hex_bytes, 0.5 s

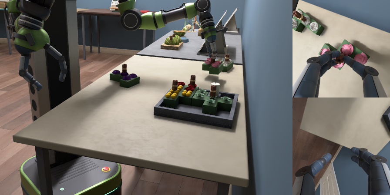R -261 258 783, 37 92 -11, 89 -31 34, 49, tips 0 -33 145, 12 32 147, -12 32 147. L 338 318 1424, 29 94 18, 5 17 -98, 8, tips 0 13 143, 12 -11 145, -12 -13 145. Base. Camera 435, 1 36 93, 100 -3 0

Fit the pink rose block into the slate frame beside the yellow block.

8008008008008008009C3800800800800800800800800800745AFA41D715869AE7FFF800800800800800800800800800800800800
